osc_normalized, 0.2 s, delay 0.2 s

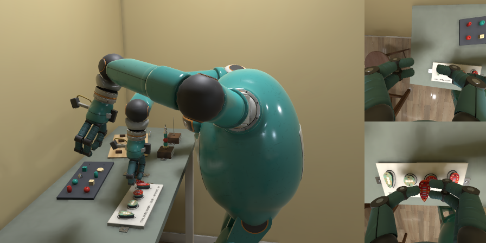R 319 240 73, 7 5 -100, 4 -100 -5, 16, tips 0 -19 129, 12 15 131, -12 14 131. L 388 396 234, 31 15 -94, 2 -99 -15, 40, tips 0 29 129, 12 -28 131, -12 -28 131. Base. Camera -1 1176 577, 16 -94 -30, -99 -17 -1

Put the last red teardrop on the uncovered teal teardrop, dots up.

[0.000, 0.000, 0.000, 0.000, 0.000, 0.000, 0.98, 0.000, 0.000, 0.000, 0.000, 0.000, 0.000, 0.000, 0.000, 0.000, 0.000, 0.000, 0.000, 0.000, 0.000, 0.000, 0.37, 0.000, 0.000, 0.000, 0.000, 0.000, 0.000, 0.000, 0.000, 0.000, 0.000, 0.175, -0.003]
